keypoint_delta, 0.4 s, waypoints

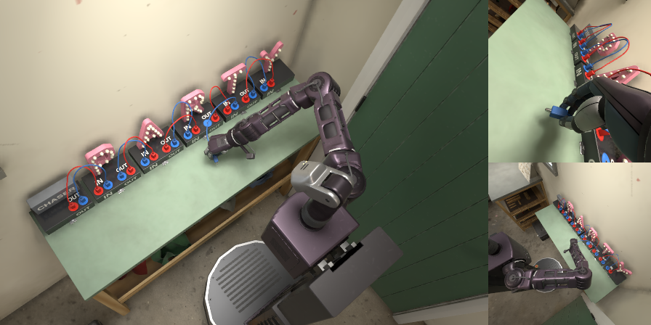R 46 1373 654, -10 99 9, -97 -8 -23, 7, tips 11 31 105, 22 50 106, 6 50 105, -8 35 48, -18 35 43. Base. Camera 2285, 10 90 42, 99 -11 0

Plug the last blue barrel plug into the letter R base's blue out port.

R526495499461487542478488535t504521492i497488496m499491496r500500499l500500500 B500500500
